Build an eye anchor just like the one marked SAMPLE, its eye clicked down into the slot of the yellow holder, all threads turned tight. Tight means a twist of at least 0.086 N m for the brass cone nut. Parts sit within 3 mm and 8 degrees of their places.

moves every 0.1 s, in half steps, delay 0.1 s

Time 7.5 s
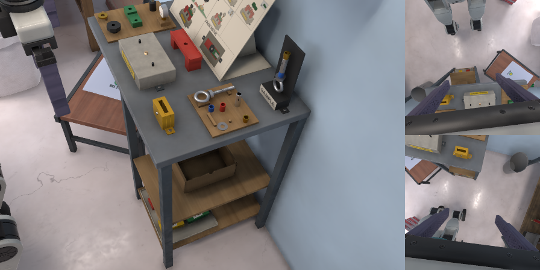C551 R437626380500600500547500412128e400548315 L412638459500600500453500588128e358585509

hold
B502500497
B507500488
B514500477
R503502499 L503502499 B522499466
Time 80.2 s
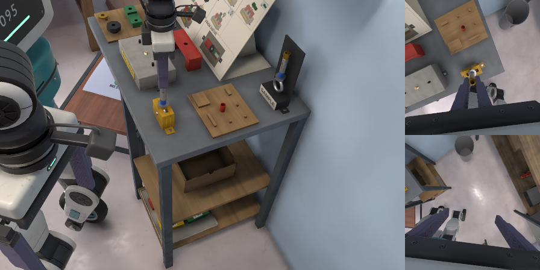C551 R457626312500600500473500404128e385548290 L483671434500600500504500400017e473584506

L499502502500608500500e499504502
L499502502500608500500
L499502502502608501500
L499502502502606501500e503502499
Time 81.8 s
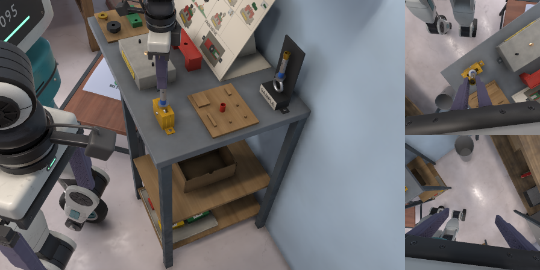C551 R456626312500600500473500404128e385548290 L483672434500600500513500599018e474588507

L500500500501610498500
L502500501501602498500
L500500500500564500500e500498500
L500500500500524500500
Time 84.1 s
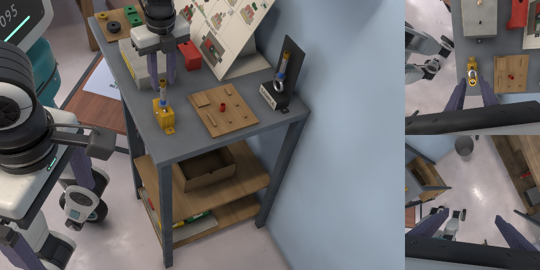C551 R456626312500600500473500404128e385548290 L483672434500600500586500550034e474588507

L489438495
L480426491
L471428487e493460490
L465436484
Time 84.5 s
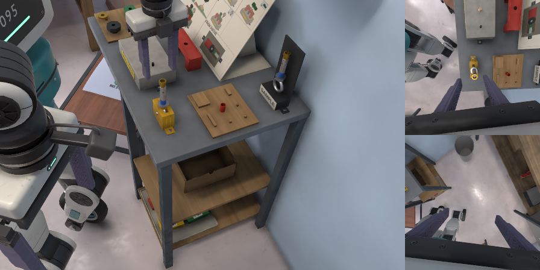C551 R457626312500600500473500404128e385548290 L481659433500600500586500550060e472584507

L470452484
L478466490
L489482495
hold
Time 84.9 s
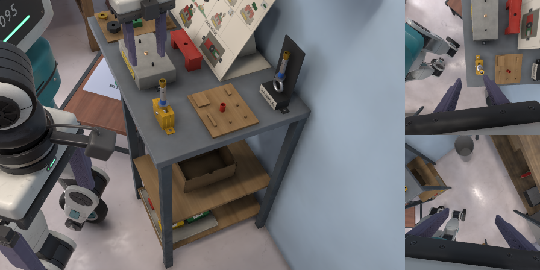C551 R456626312500600500473500404128e385548290 L474648430500600500586499550060e471577505

hold
hold
hold
hold
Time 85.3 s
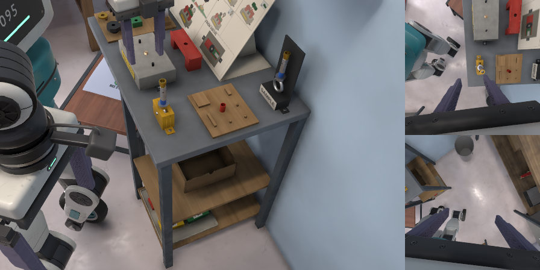C551 R457626312500600500473500404128e385548290 L474647430500600500586500550060e471577505

hold
hold
hold
hold
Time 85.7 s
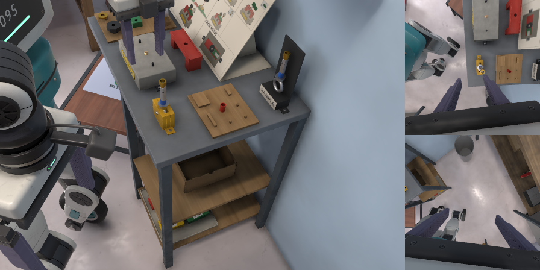C551 R457626312500600500473500404128e385548290 L474647430500600500586500550060e471577505

done
